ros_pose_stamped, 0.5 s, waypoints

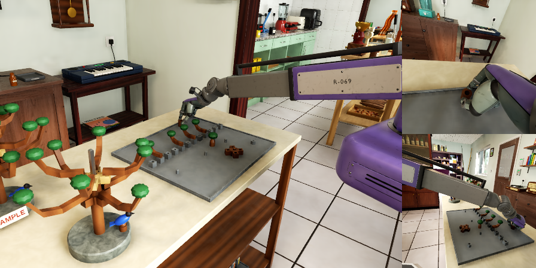R 881 101 33, 9 43 -90, 98 -19 0, 3, tips 15 30 122, 16 63 122, 7 33 77, -8 29 70, -16 30 60. Base. Camera -132 765 531, 72 -55 -42, -59 -81 5
pose: {position: {x: 0.8807, y: 0.1005, z: 0.0326}, orientation: {x: -0.753, y: -0.619, z: -0.174, w: 0.143}}
gripper: {position: 0.0026}
thumb: {thumb_x: 0.0147, thumb_y: 0.0303, thumb_z: 0.1216}
index: {index_x: 0.0157, index_y: 0.0633, index_z: 0.1224}
middle: {middle_x: 0.0067, middle_y: 0.0325, middle_z: 0.0773}
ring: {ring_x: -0.0081, ring_y: 0.0292, ring_z: 0.0698}
little: {little_x: -0.0163, little_y: 0.0297, little_z: 0.0604}
base: {forward: 0.0000, left: 0.0000, turn_left: 0.000}

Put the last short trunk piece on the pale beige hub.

pose: {position: {x: 0.8672, y: 0.1172, z: 0.0561}, orientation: {x: -0.748, y: -0.625, z: -0.172, w: 0.144}}
gripper: {position: 0.0000}
thumb: {thumb_x: 0.0171, thumb_y: 0.0484, thumb_z: 0.1154}
index: {index_x: 0.0184, index_y: 0.0455, index_z: 0.1175}
middle: {middle_x: 0.0069, middle_y: 0.0320, middle_z: 0.0720}
ring: {ring_x: -0.0080, ring_y: 0.0286, ring_z: 0.0641}
little: {little_x: -0.0163, little_y: 0.0311, little_z: 0.0571}
base: {forward: 0.0001, left: -0.0002, turn_left: 0.000}
